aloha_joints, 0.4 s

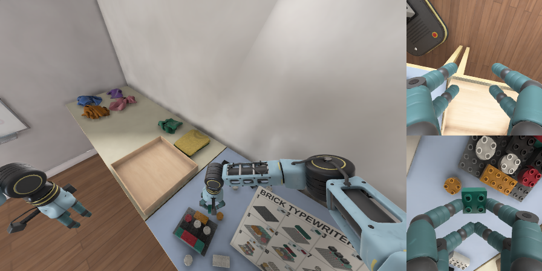R joints 71 23 -106 93 71 -68 -11, 405 -47 85, -1 2 -100, 5 100 2, 24, tips 18 -20 130, 19 21 131, -19 5 126, -19 -5 126. L joints 65 101 -83 124 84 -72 -98, 328 420 218, 0 -1 -100, 53 85 0, 46, tips 18 31 131, 19 -31 131, -19 -31 131, -19 31 131. Torso joints 771. Base. Camera 137 -1 738, 74 -2 -67, -3 -100 0
[1.140, 1.764, -1.456, 2.156, 1.469, -1.263, -1.716, 0.41, 0.018, 0.031, 0.131, 0.019, -0.031, 0.131, -0.019, -0.031, 0.131, -0.019, 0.031, 0.131, 1.238, 0.401, -1.850, 1.629, 1.232, -1.183, -0.190, 0.22, 0.018, -0.020, 0.130, 0.019, 0.021, 0.131, -0.019, 0.005, 0.126, -0.019, -0.005, 0.126, 0.771, 0.000, 0.000, 0.000]

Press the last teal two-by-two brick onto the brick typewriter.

[1.140, 1.764, -1.455, 2.157, 1.469, -1.263, -1.716, 0.41, 0.018, 0.032, 0.131, 0.019, -0.030, 0.131, -0.019, -0.031, 0.131, -0.019, 0.031, 0.131, 1.236, 0.264, -1.875, 1.651, 1.217, -1.205, -0.389, 0.09, 0.018, 0.011, 0.114, 0.019, -0.025, 0.098, -0.019, -0.024, 0.103, -0.019, 0.025, 0.102, 0.771, 0.000, 0.000, 0.000]
